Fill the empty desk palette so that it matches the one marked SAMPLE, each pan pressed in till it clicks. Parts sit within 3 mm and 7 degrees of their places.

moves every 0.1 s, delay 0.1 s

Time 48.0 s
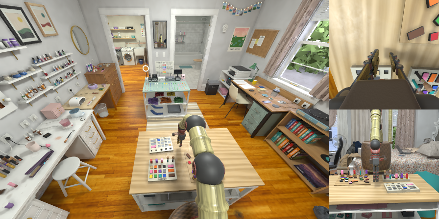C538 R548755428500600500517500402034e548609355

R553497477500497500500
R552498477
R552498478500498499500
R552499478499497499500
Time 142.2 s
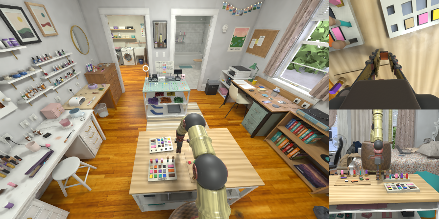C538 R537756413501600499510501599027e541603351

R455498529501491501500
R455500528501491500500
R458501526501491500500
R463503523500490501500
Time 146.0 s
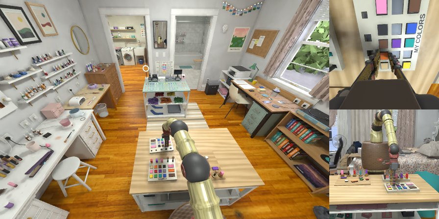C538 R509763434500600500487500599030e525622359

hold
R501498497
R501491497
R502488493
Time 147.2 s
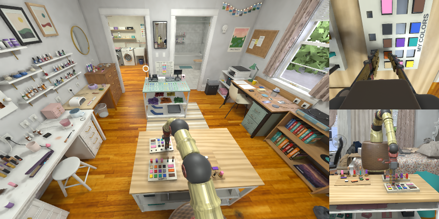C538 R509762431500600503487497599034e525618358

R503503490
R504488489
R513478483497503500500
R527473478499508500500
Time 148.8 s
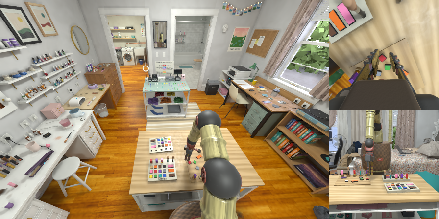C538 R562754389500600501539499592034e557591342

R543500466500513500500
R537502470500514499500
R525503479499511499500
R511505489
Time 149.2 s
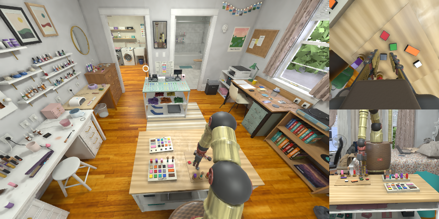C538 R579755375499600501556500583034e570589338

R502504497
R499502500500500499500
hold
hold
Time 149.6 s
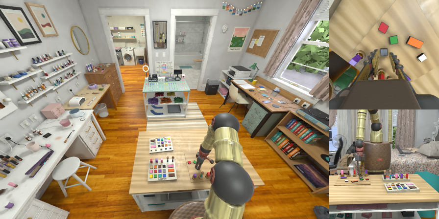C538 R582757373500600500560500580034e572590337

R500498498
hold
hold
R498499499
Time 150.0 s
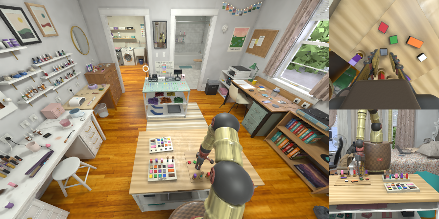C538 R582757373500600500560500580034e572590337

hold
hold
hold
R499507498
R499515497500501500500
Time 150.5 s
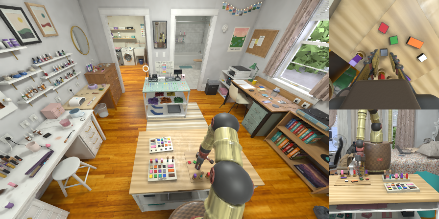C538 R582757373500600500560500580034e572590337

R499519497
R500513500
R500507499
hold
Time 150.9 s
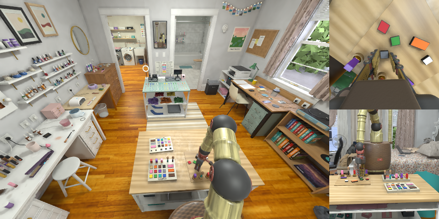C538 R582764372500600499560501580034e573596340

R499498498
hold
hold
hold
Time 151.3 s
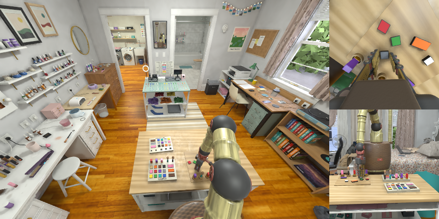C538 R582765372500600500560500580034e573596340

R500498499500500500484
hold
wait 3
R499499499
hold
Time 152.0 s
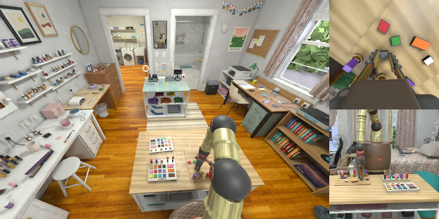C538 R582764372500600500560500580028e573596340

hold
R499493499
R498483500
R489477507500498500500
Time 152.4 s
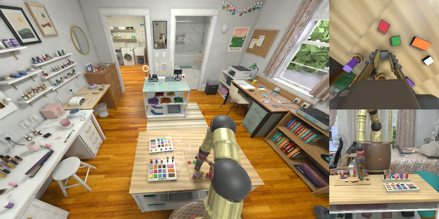C538 R582764372500600500560500580027e573596340

R475479517500494500500
R463486526500491500500
R458492530500490500500
R456497530500490500500
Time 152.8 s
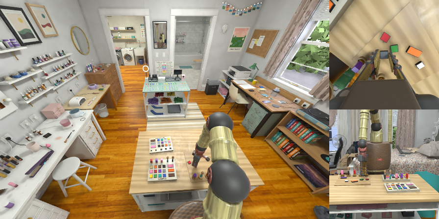C538 R573756379500600500555500584027e565591341

R457498531501490501500
R457498530501490501500
R457498530501490501500
R456498530500490500500
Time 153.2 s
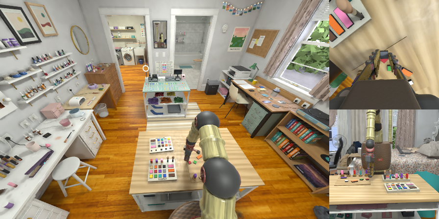C538 R556756391501600500542500591027e553593344

R456499530500490501500
R456499530501490501500
R457499530501490501500
R457498531501490500500
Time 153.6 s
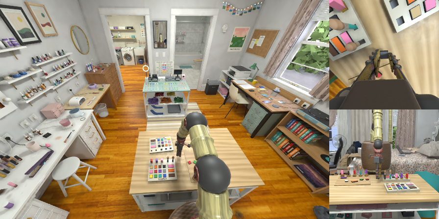C538 R538756403500600499529501596027e542598348

R458498531501490501500
R457498530501490501500
R457498530500490501500
R457498530500490500500
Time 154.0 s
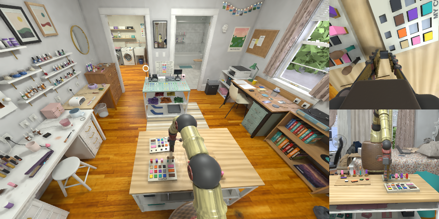C538 R523756415500600500517500599027e532605352

R458499531501491500500
R458499531501491501500
R458499530501490501500
R461501528501490501500
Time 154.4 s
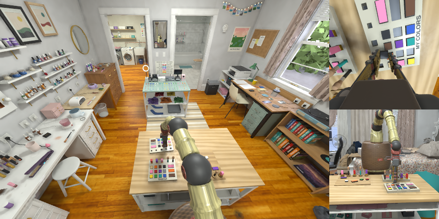C538 R503756429501600499501501600027e522615355

R465503525501490501500
R475506517501492501500
R489507508
R499506501
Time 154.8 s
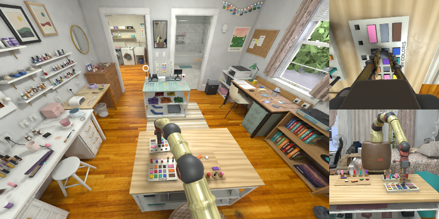C538 R489758439501600499488501599027e515628357

hold
hold
R501498499
hold
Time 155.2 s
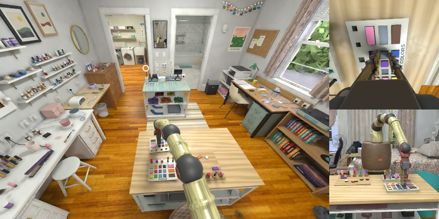C538 R488760440500600500487500599027e515629357

hold
hold
R503498499
hold
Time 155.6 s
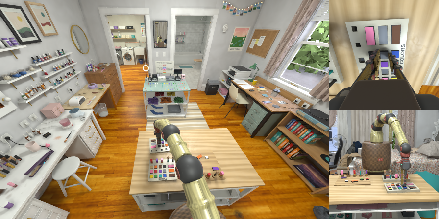C538 R488760440500600500487500599027e515630357

hold
hold
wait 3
R502499499
R502501499
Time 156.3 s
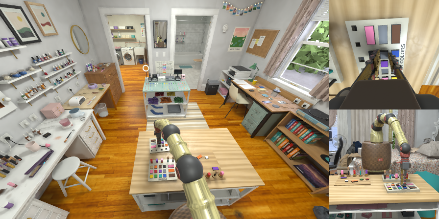C538 R488760440500600500487500599027e515630357

R502504498
R501506498
R501505499
R501503499
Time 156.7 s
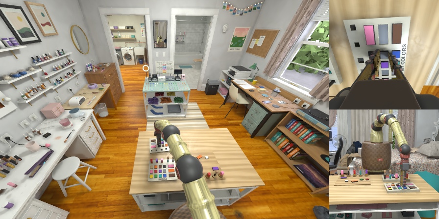C538 R489762440500600500487500599027e515631358

R501503499
hold
hold
R501500499500499500510
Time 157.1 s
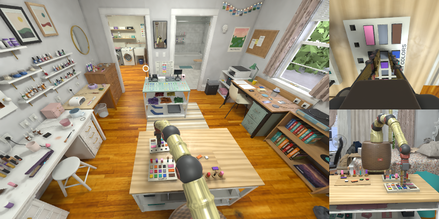C538 R488762441500600500487500599027e515632359

R501498499500499500507
R501497499
hold
hold
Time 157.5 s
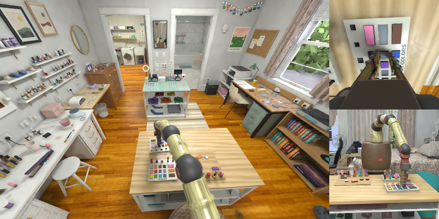C538 R488762440501600500486500599027e515632358

R501496498
R501495498
R501493497
R502493489
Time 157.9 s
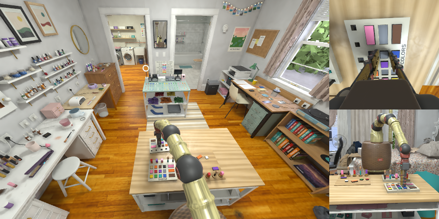C538 R488761440500600500486500599034e515631357

R503498481
R503509483
R502516492
R502515497
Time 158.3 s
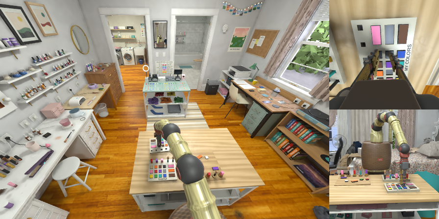C538 R489761436500600501486499599034e515626357

R502515497
hold
hold
R503500495
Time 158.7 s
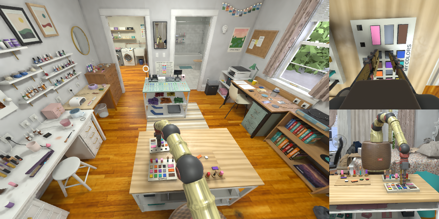C537 R488761438500600501486499599035e514629359

R507486493499501500500
R523479485500504500500
R539475478501507500500
R551483470500509500500
